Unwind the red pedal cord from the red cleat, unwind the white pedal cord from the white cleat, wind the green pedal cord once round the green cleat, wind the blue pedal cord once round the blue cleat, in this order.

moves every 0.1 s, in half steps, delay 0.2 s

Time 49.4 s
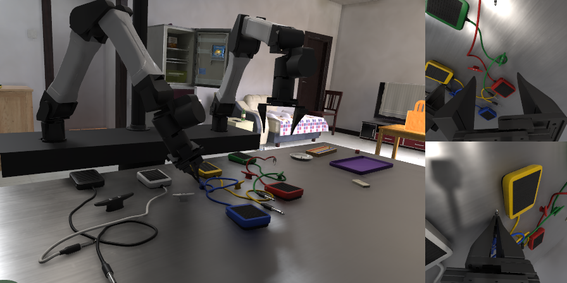C513 R496570449554583514581444517005 L551542468500600499600500491074

hold
R489496502
hold
hold
R475494514499502508500
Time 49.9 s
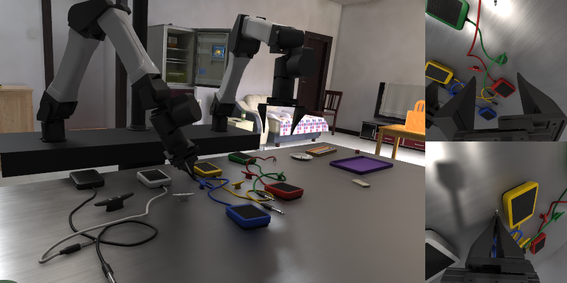C513 R493570454551585514584447514005 L551542468500600499600500491074

R458492525499502511500
R435490541499500517500
R412486554498502523500
R399484563498504525500
R390482566497508527500
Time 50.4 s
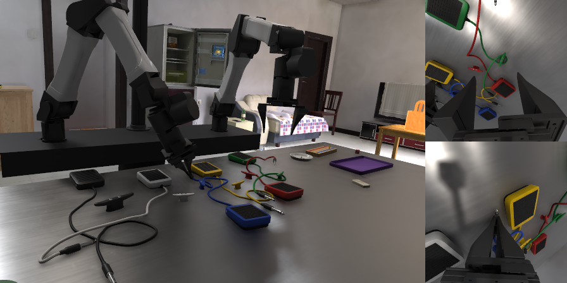C513 R491570455550585513584448514005 L551542468500600499600500491074

R389480561492516528500
R391478554492522528500
R396476532491528529500
R404476509492530528500
R423484493
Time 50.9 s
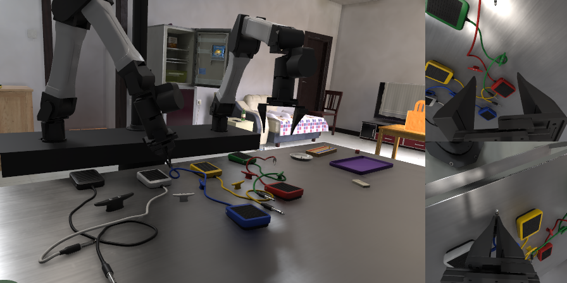C513 R474566466540591510590459513005 L551542468500600499600500491074

R441492490497520521500
hold
hold
hold
hold
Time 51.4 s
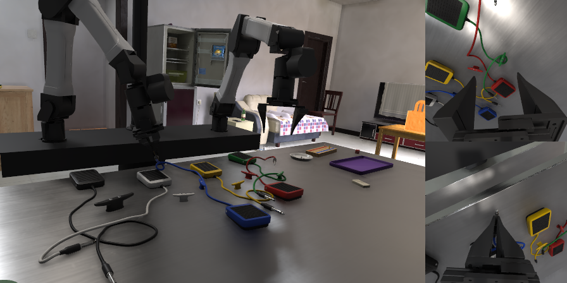C513 R466563466534594504594466506005 L551542468500600499600500491074

hold
R495488485498502489500
R502478472498500473500
R499468453494502460500
R496460434492504451500
R493456421488504449500
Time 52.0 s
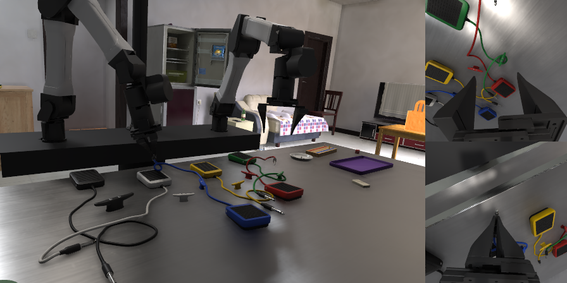C513 R464563466532595503595468504005 L551542468500600499600500491074

R492458412485502449500
R491466404485500455500
R492474399484494461500
R498474391483488465500
R504472385480482467500
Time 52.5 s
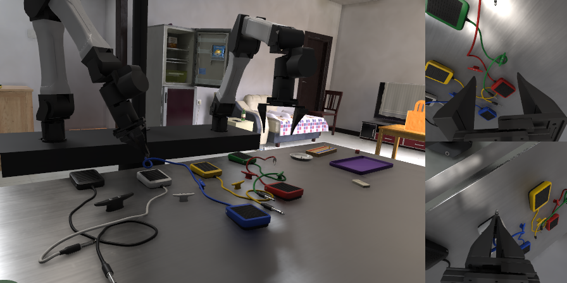C513 R461558452552586497586448499005 L551542468500600499600500491074

R506480387482474476500
R510486389486466483500
R518484386482460489500
R524486390482456497500
R523498404481454511500
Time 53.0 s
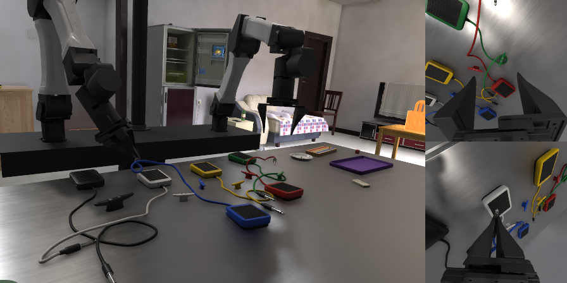C513 R459557434561579493579439503005 L551542468500600499600500491074

R522508418481454524500
R523516432482458531500
R520518443485462534500
R510520462489472530500
R500520484
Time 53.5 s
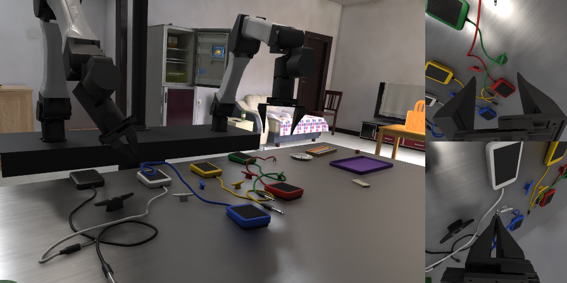C513 R466555415562578496576441526005 L551542468500600499600500491074

hold
hold
hold
hold
hold
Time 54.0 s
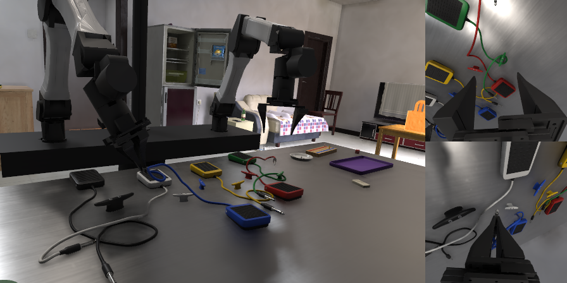C513 R468556410554584497578451538005 L551542469500600499600500491074

R497500508495496507500
R494494521492494509500
R487494543490490522500
R478494564491486532500
R474486578490488540500
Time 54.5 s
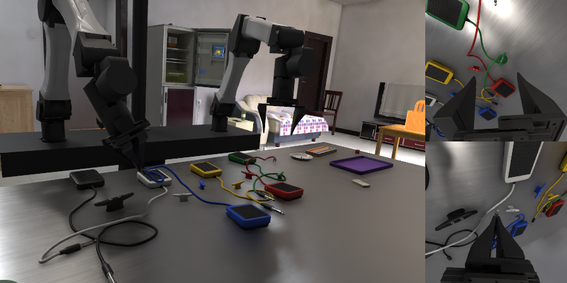C513 R467557411552585498579452538005 L551542469500600499600500491074

R473482582489490546500
R468488583491490550500
R464498584491490558500
R460506582491490560500
R460508579491488560500
